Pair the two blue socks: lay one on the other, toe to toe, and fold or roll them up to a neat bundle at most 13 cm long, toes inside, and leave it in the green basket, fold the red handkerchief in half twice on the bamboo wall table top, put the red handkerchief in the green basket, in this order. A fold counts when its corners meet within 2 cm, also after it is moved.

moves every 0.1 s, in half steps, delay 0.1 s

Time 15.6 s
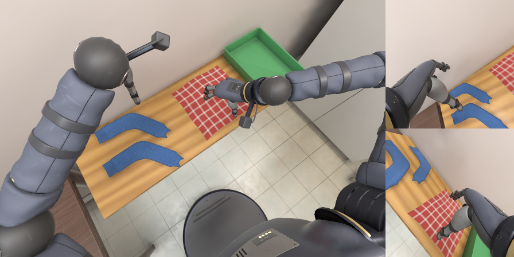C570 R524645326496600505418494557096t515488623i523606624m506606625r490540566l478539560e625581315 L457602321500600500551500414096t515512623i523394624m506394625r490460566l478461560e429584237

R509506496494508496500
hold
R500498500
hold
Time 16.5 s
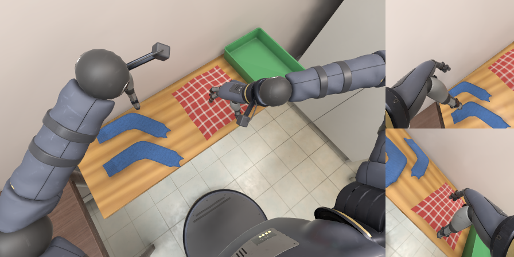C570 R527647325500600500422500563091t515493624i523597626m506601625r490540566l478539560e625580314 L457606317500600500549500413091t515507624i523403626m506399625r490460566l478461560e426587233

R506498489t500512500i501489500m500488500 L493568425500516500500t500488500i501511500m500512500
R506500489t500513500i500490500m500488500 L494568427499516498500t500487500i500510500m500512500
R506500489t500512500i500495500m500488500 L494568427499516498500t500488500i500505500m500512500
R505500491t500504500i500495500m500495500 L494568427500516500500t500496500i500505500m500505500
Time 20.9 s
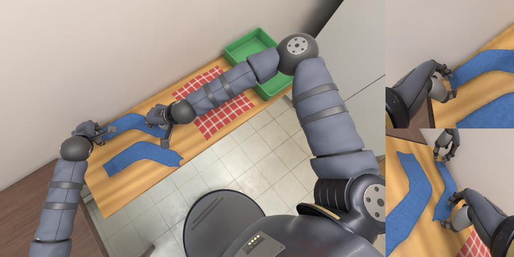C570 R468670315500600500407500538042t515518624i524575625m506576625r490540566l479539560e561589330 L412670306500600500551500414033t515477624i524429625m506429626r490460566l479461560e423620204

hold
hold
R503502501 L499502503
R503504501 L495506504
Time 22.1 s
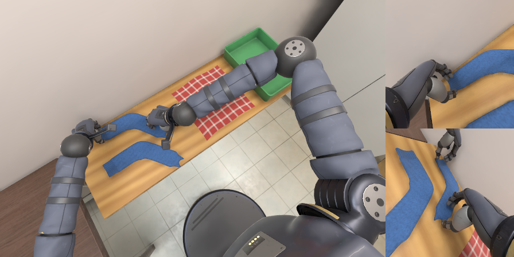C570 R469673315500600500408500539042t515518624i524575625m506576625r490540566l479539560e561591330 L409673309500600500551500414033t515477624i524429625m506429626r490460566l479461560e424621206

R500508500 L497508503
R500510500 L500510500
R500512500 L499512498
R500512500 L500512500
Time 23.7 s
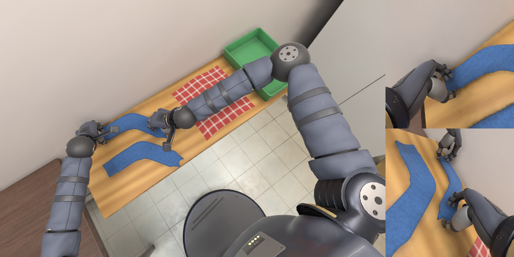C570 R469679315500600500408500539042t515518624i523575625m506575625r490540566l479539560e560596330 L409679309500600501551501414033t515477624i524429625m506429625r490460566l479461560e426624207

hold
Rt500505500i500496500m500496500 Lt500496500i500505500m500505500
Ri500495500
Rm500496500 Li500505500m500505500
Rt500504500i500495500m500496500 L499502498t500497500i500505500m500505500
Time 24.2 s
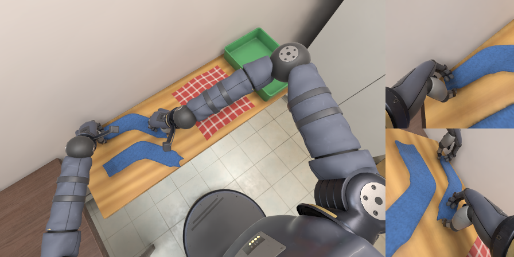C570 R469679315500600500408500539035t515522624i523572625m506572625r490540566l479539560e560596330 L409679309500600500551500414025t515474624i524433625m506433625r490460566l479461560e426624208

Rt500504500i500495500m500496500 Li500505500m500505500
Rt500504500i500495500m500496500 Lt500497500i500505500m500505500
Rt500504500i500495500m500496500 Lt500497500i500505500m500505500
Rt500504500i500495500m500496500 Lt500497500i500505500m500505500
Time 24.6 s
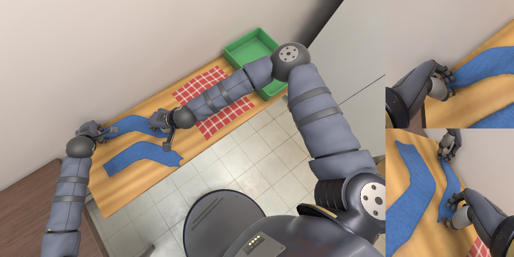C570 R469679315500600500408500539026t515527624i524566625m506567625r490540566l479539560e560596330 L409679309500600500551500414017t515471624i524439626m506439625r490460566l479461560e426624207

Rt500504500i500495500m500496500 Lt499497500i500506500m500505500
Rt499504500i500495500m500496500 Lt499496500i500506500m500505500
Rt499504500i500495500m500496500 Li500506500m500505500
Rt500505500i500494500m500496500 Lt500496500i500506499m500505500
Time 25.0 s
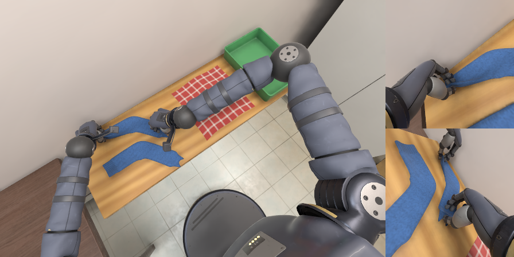C570 R469679315500600500408500539015t515531624i524560626m506563625r490540566l479539560e560596330 L409679309500600500551500414006t515467624i524446626m506446625r490460566l479461560e426624207

Rt500505500i500494500m500496500 Lt500496500i500506499m500505500
Rt500505500i500494500m500496500 Lt500496500i500505499m500505500
Rt500505500i500494500m500496500 Lt500494500m500505500
Rt500505500i500493499m500495500 Lt500493499
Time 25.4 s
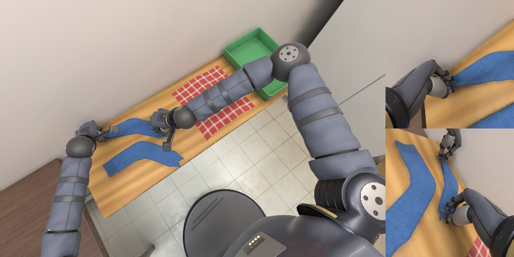C570 R469679315500600500408500539004t515537625i524554626m506558625r490540566l479539560e560596330 L409679309500600500551500414000t515466625i524451625m506450626r490460566l479461560e426624207

Rt500505500i500493498m500495500 L500502500t501491498i498504499m499504498l500500499
Rt500507499m500495500 Lt501484495i497507497m499508496r500500497l500500497
Rm500495500 Lt502478492i496510496m499511494l501500497
Rt500503499m500494500 Lt502478492r500500497
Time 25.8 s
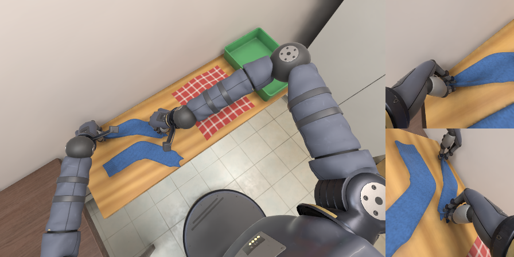C570 R469679315500600500408500539000t515539625i525550626m506553626r490540566l479539560e560596330 L409679309500600500551500414000t515465625i524452625m507451626r490460564l478461558e426624207

Rt500504499i498498499m500498499 Lr500500497l501499497
Rt501511496i497496498m500496497r500500499l500500499
Rt502519494i497493498m499493496r500500497l500500497 Lr500500497l500500498
Rt503522492i497490497m499491495l501500497 Lr500500497l500500498
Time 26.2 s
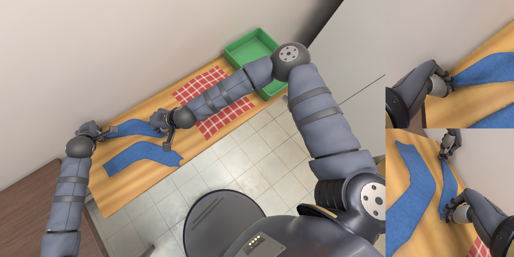C570 R469679315500600500408500539000t514539625i524550625m506552626r490540566l479539559e560596330 L409679309500600500551500414000t515465625i523452625m508452626r490460561l479460555e426624207

Rr500500497 Ll500500498
Rr500500497l501501498 Lr500499498l500499498
R500496500m499490495r500500497l500500498 L500498500l500499498
R503482497r500500497l500500498 L503482497r500499499
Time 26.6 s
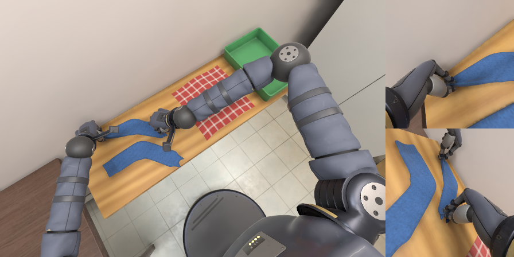C570 R469679315500600500408500539000t514540625i525548625m506552626r490540562l479540556e560596330 L409679309500600500551500414000t515465625i523452625m508452626r490459558l479460552e426624207

R504468494r500500497l500500498 L504466494r499499499l500499499
R505462491l500501498 L506460493
R506468493r500501498l500501498 L506468493r500499499
R503484497l500501498 L503484497r500499499
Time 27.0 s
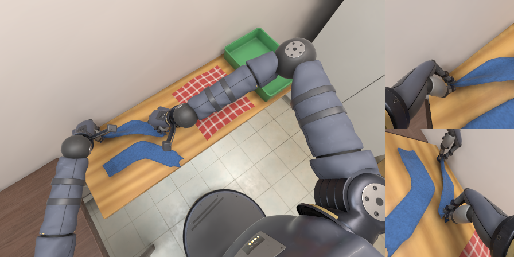C570 R470672314500600500408500539000t514540625i525548625m505552626r491540558l479540553e562592330 L410672308500600500551500414000t515465625i523452625m508452626r490458557l478458551e424622206

Rr499501498 Lr500498499
Rr499501499l500501499
hold
R501498497r500502499
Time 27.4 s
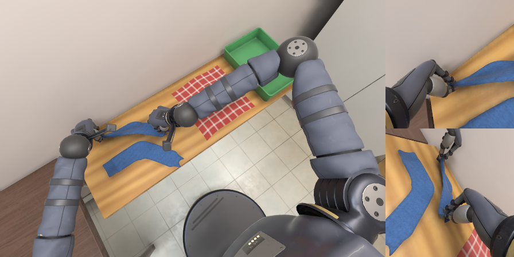C570 R470671314500600500408500539000t514540625i525548625m505552626r490541557l478541551e562591330 L410671308500600500551500414000t515465625i523452625m508452626r490457556l478458551e424621205

R509492490500498500500 L510492487500496500500
R521480478500496500500e513484501 L525480466500492500500
R530476462500494500500e518480501 L536476444498492501500
R535482447500492500500e515488500 L542482427498490501500
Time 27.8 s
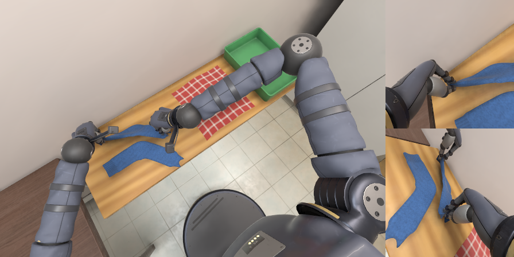C570 R473668311500600500407500537000t514540625i525548625m505552626r490543556l478542551e564590331 L414668303500600500554500416000t515465625i523452625m508452626r490457556l478458551e422621202

R529498439 L536500423499492498500
R521518435 L524518427499496498500e487504436
R513530436 L514530434
R508534441 L510534440
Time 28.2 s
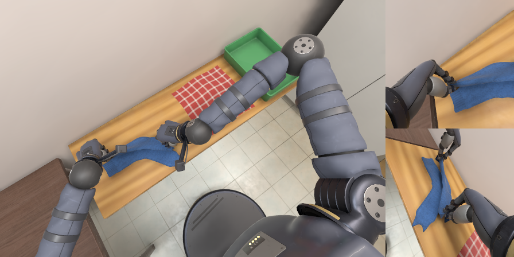C570 R478669297500600500406500534000t514540625i525548625m505552626r490543556l478542551e565590331 L420669287500600500558500419000t515465625i523452625m508452626r490457556l478458551e418621188

R506532452 L506532452
R505528464 L505528465
R504520479 L504520479
hold
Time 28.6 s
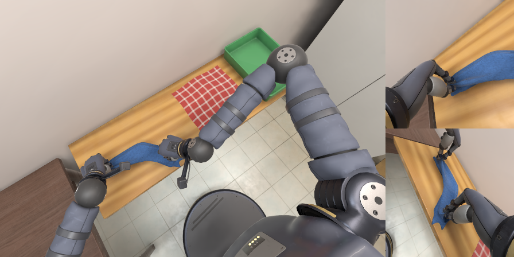C570 R479676287500600500406500534000t514540625i525548625m505552626r490543556l478542551e559597330 L422676277500600500558500418000t515465625i523452625m508452626r490457556l478458551e418624178

hold
hold
Rt503519493i497493498m500492496 Lt502480493i498508497m497508495
Rt502506497i499504501m501503499r500498502l501499502 Lt501493497i501493502m499496499r500502503l501501502
Rt501487499i500518501m501517500r500498506l500499503 Lt500512499i502476503m500480500r500502507l501501503
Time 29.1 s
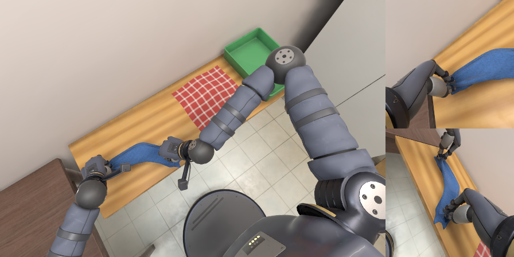C570 R480676287500600500406500534000t514540625i525549625m505552626r490543556l478542551e559598330 L422676276500600500558500418000t515465625i523452625m507452626r490457556l478458551e418624177

Rt501477499i500521500m501518499l501498507 Lt500521499i500472500m500468501r500502506l500502505
Rt500477500i500521499m500519500r500499504l500499504 Lt499522500i500480498m499475499l500501503
Rt500488500i499513499m500510500r500500502 Lt500512500i499487497m499488499r500500502
Rr500500502l500500502 Li500493499r500500502l500500502
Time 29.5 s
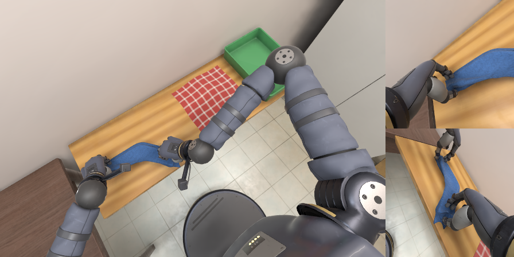C570 R480676287500600500406500534034t515522624i524570626m506571625r490541562l479540557e559598330 L422676276500600500558500418041t515482624i524428627m507423626r490459562l478460556e418624177

Ri500501500r500500502l501499502 Lr500500502
Rr500500502l500500502 Lr500500502
Rr500500502l500500501 Ll501500502
R502500499501498502500 L502490499r500501501
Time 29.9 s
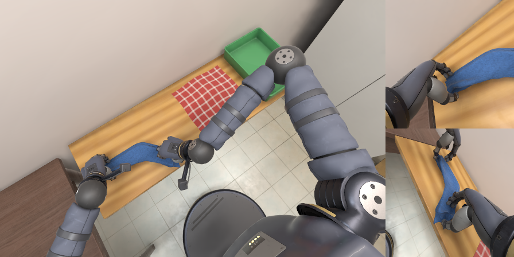C570 R480676287500600500406500534042t515518624i524575625m506575625r490541565l478539559e559598330 L422676277500600500558500418050t515486624i524421626m506421625r490459565l478460558e418624177

R509502496503498507500 L501468497
R515506494504500509500 L501450497
R515512494503502507500 L503446497
R511514495502500506500 L503458497
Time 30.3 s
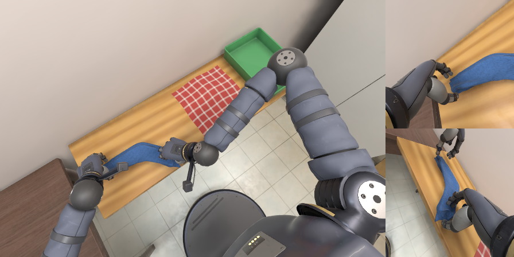C570 R482677286495600502406495533042t515518624i524575625m506575625r490541566l478539559e561600330 L422669276500600500558500418050t515486624i524421626m506421625r490460566l479460559e417622177

R506510498 L499478498
L499494498
R500502500
hold
Rt500504500i500495500m500495500
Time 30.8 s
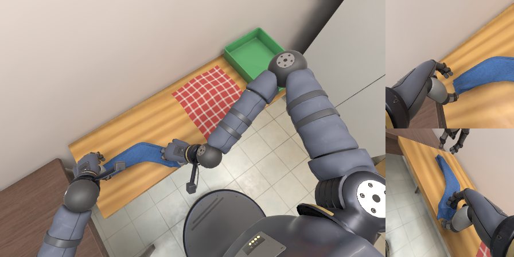C570 R483679286493600503406493533042t515519624i524575625m506576625r490541566l478539559e562603330 L422664276500600500558500418050t515486624i524421626m506421625r490460566l479460559e417619177

hold
Rt500505500i500495500m500495500
Rt500504500i500495500m500495500
Rt500504500i500495500m500495500
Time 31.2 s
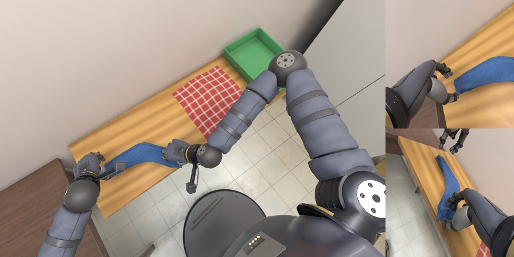C570 R483679286493600503406493533034t515522624i524570625m506570625r490541566l478539559e562603330 L422665276500600500558500418050t515486624i524421626m506421625r490460566l479460559e417619177

Rt500504500i500495500m500495500
Rt500505500i499494500m500495500
Rt500505500i499494500m500495500
Rt500505500i500494500m500495500
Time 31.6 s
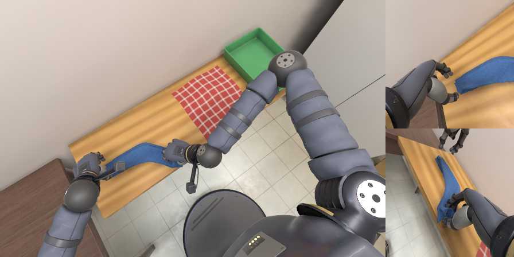C570 R482679286493600503406493533023t515526624i524564626m506564625r490541566l478539559e562603330 L422665276500600500558500418050t515486624i524421626m506421625r490460566l479460559e417619177

Rt500505500i500494500m500495500
Rt500505500i500494500m500495500
Rt500505500i500493500m500495500
Rt500505500i500493499m500495500
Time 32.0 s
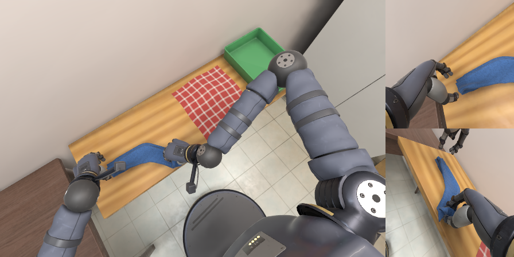C570 R482679286493600503406493533011t515532625i524557626m506558625r490541566l478539559e562603330 L422665276500600500558500418050t515486624i524421626m506421625r490460566l479460559e417619177

Rt500505500i500492499m500495500
Rt500506500i500493499m500495500
Rt500507500i499494499m500495500
Rt500508499m500494500
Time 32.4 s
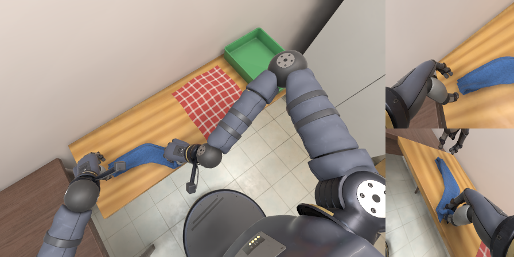C570 R482678286493600503406493533002t515535626i525551626m506553626r490541566l478539559e562603331 L422665276500600500558500418050t515486624i524421626m506421625r490460566l479460559e417619177

Rt500506498i499497499m500496499
Rt501513496i498494498m499495497
Rt501520494i497491497m499493496r500500497l501500497
Rt502525492i496489496m499491495
Rt502525491r500500497
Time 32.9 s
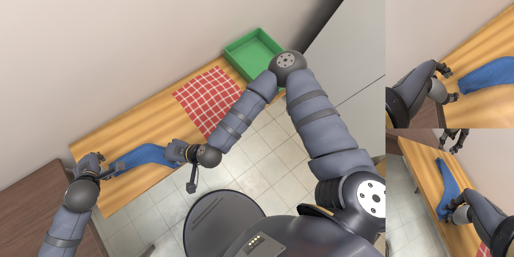C570 R482678286493600503406493533000t515536626i525550626m506551626r490541564l479539558e562603330 L422665276500600500558500418050t515486624i524421626m506421625r490460566l479460559e417619177

Rr500500497l501500498
Rl501500498
R498496501r500500497l500500498e493488499 L503496492
R494474502r500500497l500500498 L512484471e495484478
R484456504500498500500l500500498 L522472448
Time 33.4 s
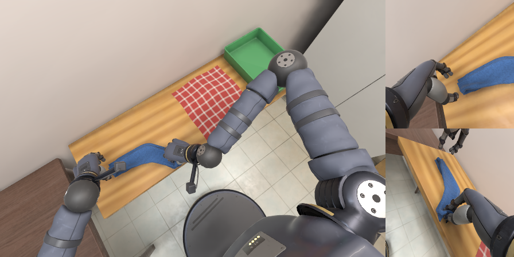C570 R482678286493600503406493533000t515536626i524550625m506551626r490540560l479539555e562601330 L423664275500600499558500418050t515486624i524421626m506421625r490460566l479460559e417619176

R465448505500490500500r500501498l500501498 L532460429
R449452508500484500500r500501498 L538456418
R438460512500480500500l500501499 L538456413
R430474513500478500500r499501499l500501499 L538456413
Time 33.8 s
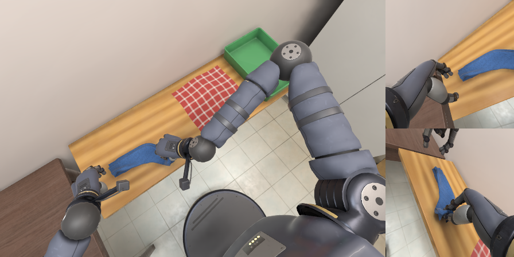C570 R475668287493600502404493527000t515536626i524550625m506551626r490541558l479540552e560593330 L429656261500600500558500418050t515486624i524421626m506421625r490460566l479460559e416614164

R425492513498476501500e460476486 L539456415
R430510513498476501500r499501499l500501499e451486481 L534460424
R436520513500478500500r500501499 L526470442
R446526511500480500500 L517480463
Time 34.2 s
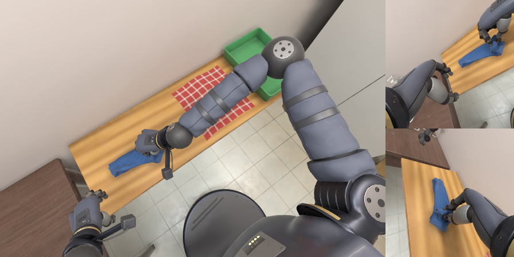C570 R460666290494600500401494509000t515536626i524550625m506551626r490542556l478541551e551588327 L437647242500600500558500418050t515486624i524421626m506421625r490460566l479460559e418608148

R461528509501488502500
R471530508501494502500r500501500 L502498499
R478530505500494500500
R484524502
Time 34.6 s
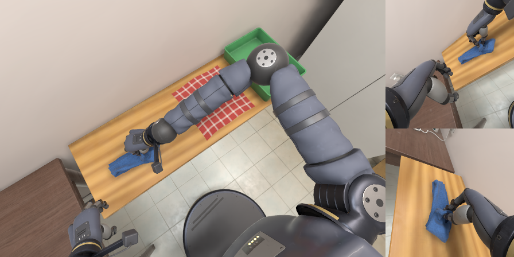C570 R450672292493600500400493499000t515536626i524550625m506551626r490543556l478542551e543590324 L439645238500600500558500418050t515486624i524421626m506421625r490460566l479460559e419606144

R492512501501498502500
hold
L502500499
hold
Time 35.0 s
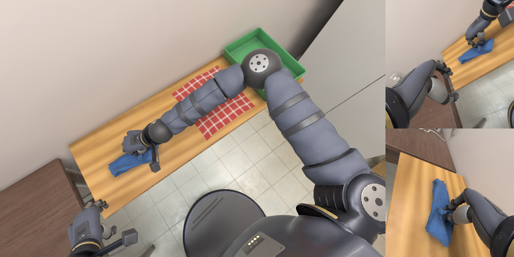C570 R448675293493600500400493497000t515536626i524550626m506551626r490543556l478542551e541592323 L439645238500600500558500418050t515486624i524421626m506421625r490460566l479460559e419606144

Rt502523492
Rt501513495i499499499m500500498r500499502l500499501
R500498500t500495499i501514502m500515500r500497504l501498505
Rt500481499i500522501m500521500r500498508l500499505
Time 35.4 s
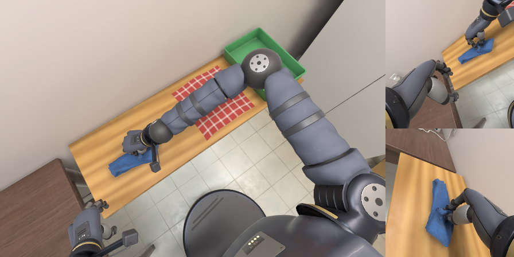C570 R448675293493600500400493497000t515536625i524550626m507552625r490542557l478541552e541592323 L439645237500600500558500418050t515486624i524421626m506421625r490460566l479460559e419606144

Rt500479499i501526499m500519500r500499505l501499507
Ri499518497m500514500
R500494500t500494499i499509498r500500502l501499503
R502474499t500499500r500500502
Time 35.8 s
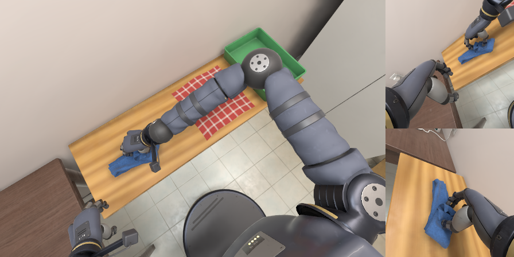C570 R448675293493600500400493497045t515517624i524576625m507575625r490541563l479539559e541592323 L439645238500600500558500418050t515486624i524421626m506421625r490460566l479460559e419606144

R503452497499498498500r500500502
R492450490499492498500e491450489
R475462480501482497500r500500501
R453484469502470495500
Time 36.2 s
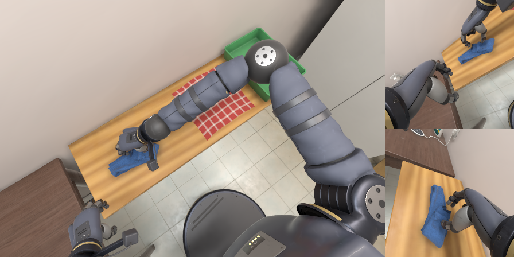C570 R447666291494600500400494492047t515516624i523578625m507578625r490540565l479539560e541585322 L440644238500600500558500418050t515486624i524421626m506421625r490460566l479460559e419606144

R435504462502462495500e446548474
R428514456502458495500e446586474
R433516456501456493500e439586462
R447516465500464496500e446564457
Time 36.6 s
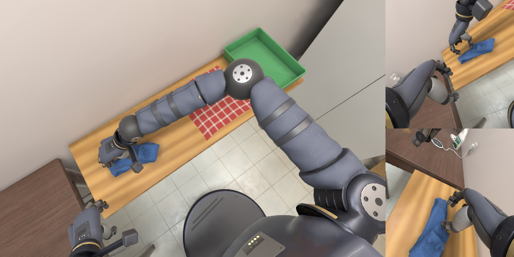C570 R433667282499600500407499464046t515516624i523578625m507578625r490540566l479539560e530592316 L439645238500600500558500418050t515486624i524421626m506421625r490460566l479460559e419606144

R467522477499478498500
R482530488
R491538495502498499500
R497542499
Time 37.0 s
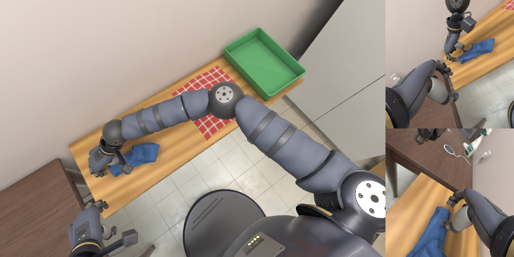C570 R426672278501600500413501451046t515516624i523578625m507578625r490540566l479539560e521603308 L439645237500600500558500418050t515486624i524421626m506421625r490460566l479460559e419606144

R499538498
R499524498
hold
R501502502
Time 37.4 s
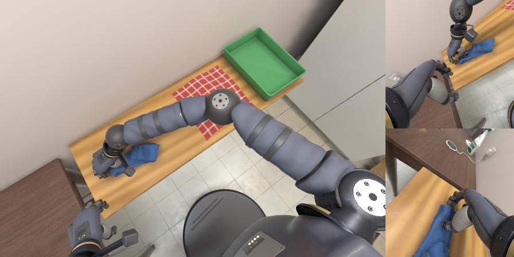C570 R426679277502600500413502451047t515516624i523578625m507578625r490540566l479539560e519608306 L439645237500600500558500418050t515486624i524421626m506421625r490460566l479460559e419606144

hold
Rt500503500i500498500m500497500
Rt500505500i500496500m500495500
Ri500496500m500495500
Rt500505500i500496500m500495500
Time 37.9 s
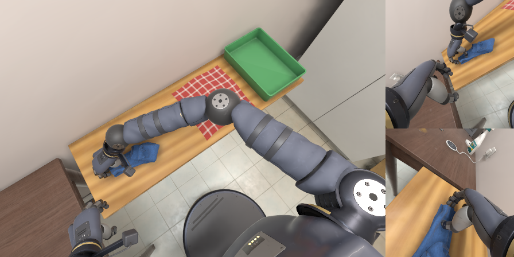C570 R426679277502600501413502451044t515517624i523576625m507575625r490540566l479539560e519608306 L440645237500600500558500418050t515486624i524421626m506421625r490460566l479460559e419606144

R500502500500500500500i500496500m500495500
Rt500505500i500496500m500495500
Rt500505500i500496500m500495500
Rt500505500i500496500m500495500
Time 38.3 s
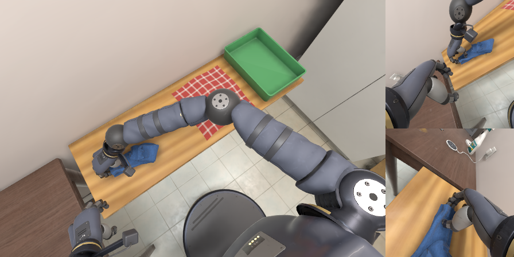C570 R426679277502600501413502451035t515520625i523570625m507569625r490540566l479539560e519608306 L440645237500600500558500418050t515486624i524421626m506421625r490460566l479460559e419606144

Rt500506500i500496500m500495500
Rt500506500i500496500m500495500
Rt500506500i500496501m500495500
R500504500t500507500i500496501m500494500
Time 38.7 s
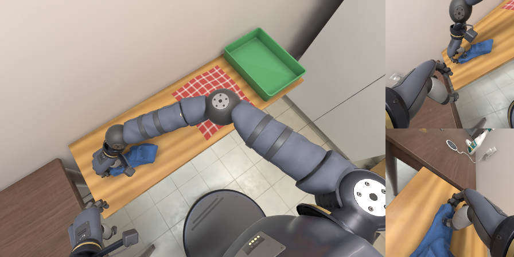C570 R426679277502600501413502451025t515524625i523565625m507562625r490540566l479539560e519608306 L440645237500600500558500418050t515486624i524421626m506421625r490460566l479460559e419606144

Rt500507500i500495500m500494500
Rt501507499i500493499m500494499
Rt501508499i500493499m500494499
Rt501508499i500494500m500495500
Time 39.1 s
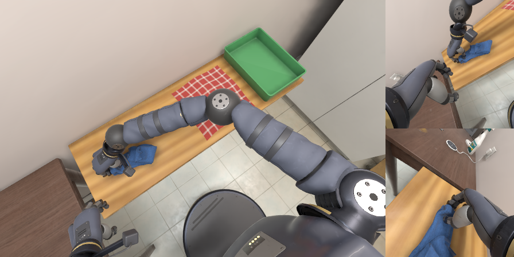C570 R426679277502600501413502451013t514530625i524559626m507555625r490540566l479539560e519608306 L440645237500600500558500418050t515486624i524421626m506421625r490460566l479460559e419606144

Ri500495500m500495500
Rt500501500i500495500m500494500
Ri500494499
Ri500494499
